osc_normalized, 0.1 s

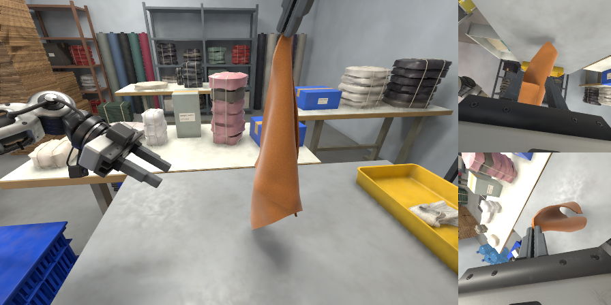R 445 -123 1219, 56 9 -82, -56 -69 -46, 3. L 470 97 968, -15 -81 -57, 98 -18 0, 41. Base. Head -6 29. Camera 131 -9 1193, 87 -9 -48, -10 -100 0

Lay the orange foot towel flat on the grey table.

[0.000, 0.000, 0.000, -0.050, -0.007, 0.068, 0.99, 0.009, -0.008, 0.011, -0.018, 0.003, 0.014, 0.25, 0.000, 0.000, 0.000, 0.000, 0.000]
